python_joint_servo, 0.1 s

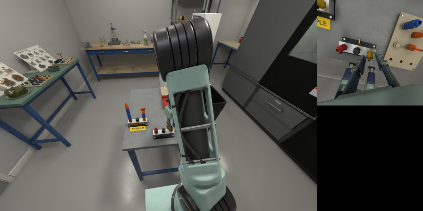R joints -22 26 -30 120 20 39 131, 440 -26 71, 0 -1 -100, 47 -88 1, 36. Torso joints 399. Base. Camera 2 124 662, 74 -10 -67, -14 -99 0
arm.servo_j([-0.391, 0.460, -0.527, 2.093, 0.352, 0.675, 2.282])
arm.gripper.move(0.036)
torso.move(0.399)
base.move(0.000, 0.000, 0.000)

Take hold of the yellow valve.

arm.servo_j([-0.290, 0.432, -0.409, 2.087, 0.256, 0.675, 1.852])
